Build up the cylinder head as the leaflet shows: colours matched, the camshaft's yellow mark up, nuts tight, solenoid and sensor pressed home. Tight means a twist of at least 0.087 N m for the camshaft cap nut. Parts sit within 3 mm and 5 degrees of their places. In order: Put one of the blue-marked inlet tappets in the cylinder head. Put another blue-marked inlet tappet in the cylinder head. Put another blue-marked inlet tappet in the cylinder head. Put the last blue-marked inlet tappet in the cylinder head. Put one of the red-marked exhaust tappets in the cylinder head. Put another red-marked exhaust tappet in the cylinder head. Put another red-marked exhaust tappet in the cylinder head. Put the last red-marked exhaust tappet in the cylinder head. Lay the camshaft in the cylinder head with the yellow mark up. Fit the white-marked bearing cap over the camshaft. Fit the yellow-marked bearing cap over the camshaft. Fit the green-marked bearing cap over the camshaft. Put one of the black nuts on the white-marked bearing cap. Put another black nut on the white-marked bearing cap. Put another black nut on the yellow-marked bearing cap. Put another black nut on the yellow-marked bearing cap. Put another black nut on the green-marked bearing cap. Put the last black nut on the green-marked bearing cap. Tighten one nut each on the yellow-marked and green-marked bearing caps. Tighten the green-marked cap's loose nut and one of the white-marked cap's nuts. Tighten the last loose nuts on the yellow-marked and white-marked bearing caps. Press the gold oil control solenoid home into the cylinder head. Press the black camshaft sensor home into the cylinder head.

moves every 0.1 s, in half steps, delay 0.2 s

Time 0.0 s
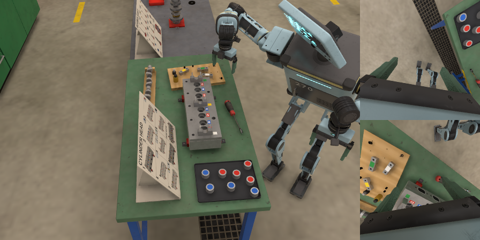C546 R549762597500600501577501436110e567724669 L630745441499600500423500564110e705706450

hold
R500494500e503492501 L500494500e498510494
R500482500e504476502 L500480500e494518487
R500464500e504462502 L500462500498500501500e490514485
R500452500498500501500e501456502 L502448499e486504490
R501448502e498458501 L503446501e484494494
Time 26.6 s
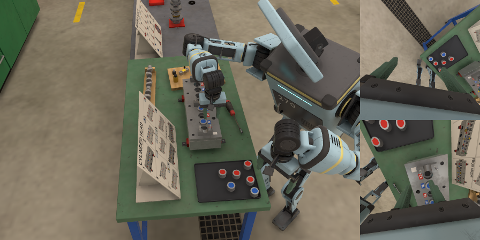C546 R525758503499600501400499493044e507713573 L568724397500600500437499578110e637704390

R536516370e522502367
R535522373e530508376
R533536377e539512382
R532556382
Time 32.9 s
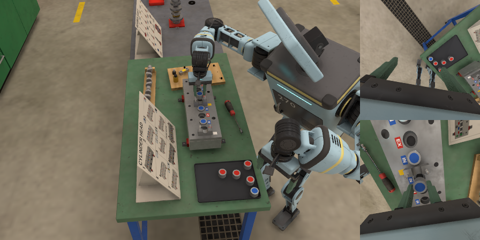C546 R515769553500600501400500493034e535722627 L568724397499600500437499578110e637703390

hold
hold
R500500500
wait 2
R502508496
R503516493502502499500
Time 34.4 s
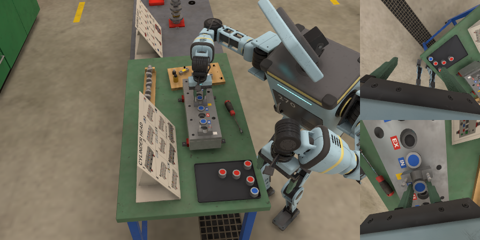C546 R515775552500600501400500494034e534722626 L568724397499600500437499578110e637703390

R500510500
R500506500
hold
hold
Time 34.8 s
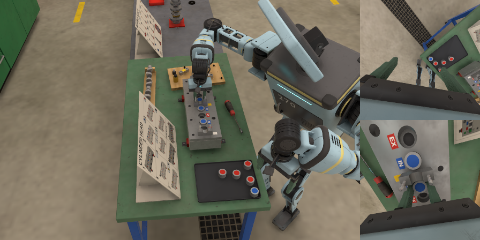C546 R515778552500600501400500494034e534722626 L568724397499600500437499578110e637703390

R500502500500500500511
hold
hold
hold
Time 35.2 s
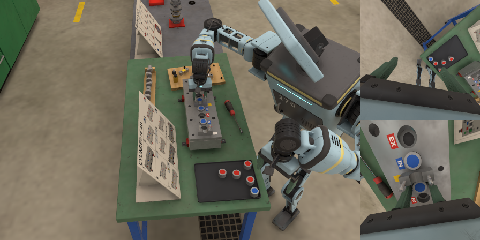C546 R515779552500600501400500494045e535722626 L568724397499600500437499578110e637703390

R500490500
R500474500
R500450500
R501430497
R506424484
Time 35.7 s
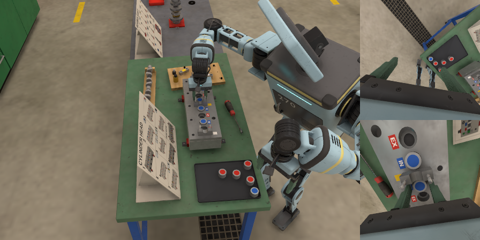C546 R515776552500600501400500494045e535722626 L568724397499600500437499578110e637703390

R516434463
R529456435
R539478407
R548492388499500498500e424470397
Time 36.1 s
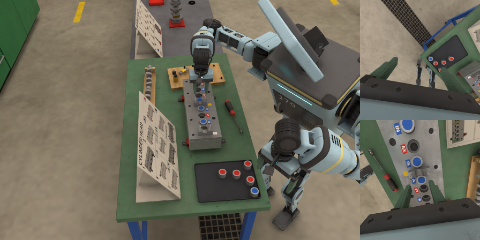C546 R517761549499600501400499494045e531721622 L568724398499600500437499578110e637703390

R552500383e432462387
R552500383e440466371
R552502383e449482366
R549498383e463482361
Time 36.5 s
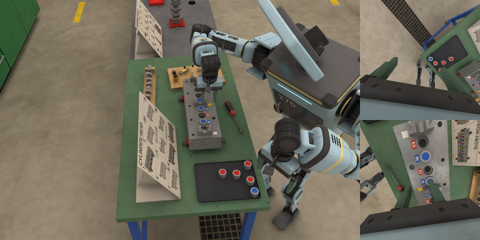C546 R526758527499600501400499494045e516716601 L568724397499600500437499578110e638703390

R551502382e475482362
R550502385
R550500385
R551502382
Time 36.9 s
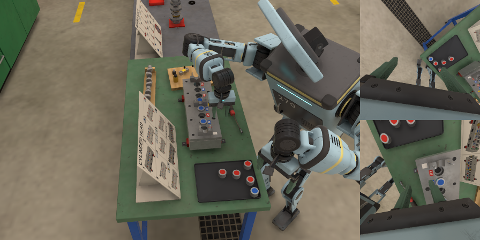C546 R537758502500600501400500494045e507711572 L568724397500600500437499578110e637703390

R549502383e524488373
R549506383
R549510383
R547518387
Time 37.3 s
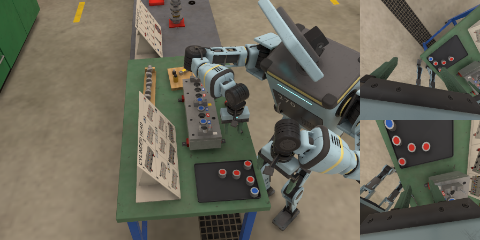C546 R548759477500600501400500494045e510709543 L568724397499600500437499578110e637703390

R547530387
R543544392
R540560398
R532576418
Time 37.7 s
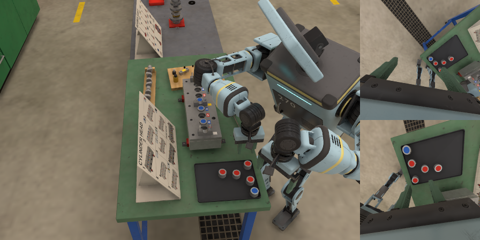C546 R559762452500600501400500494045e520711518 L568724397499600500437499578110e637703390

R522584439
R514584459
R504574478
R499558491
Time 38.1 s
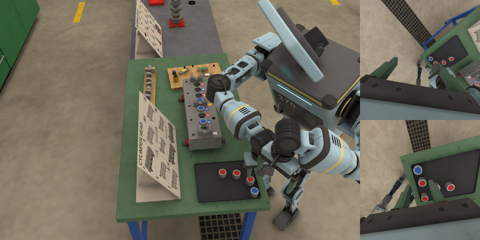C546 R567777434500600501400500494045e532720502 L568724397499600500437499578110e637703390

R498540497
R499524498
R500512500
hold
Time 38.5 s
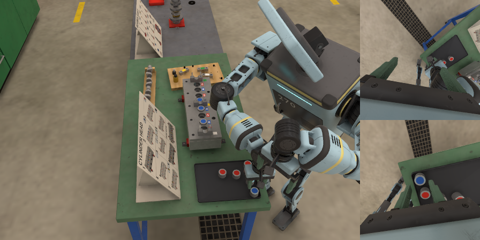C546 R568789431500600501400500494045e535727500 L568724397499600500437499578110e637703390

R498502501
hold
hold
hold
